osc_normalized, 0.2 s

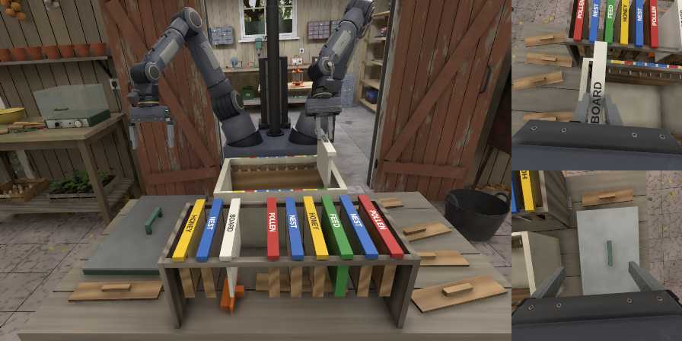R 405 -409 343, 26 0 -97, 0 -100 0, 110. L 375 154 340, 50 1 -87, 0 -100 -1, 24. Base. Camera 1251 -23 639, -90 -6 -43, -4 100 -5

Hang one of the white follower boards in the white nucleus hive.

[0.000, 0.000, 0.000, 0.000, 0.000, 0.000, -1.00, 0.002, 0.000, -0.291, 0.081, 0.006, 0.001, 1.00, 0.000, 0.000, 0.000]
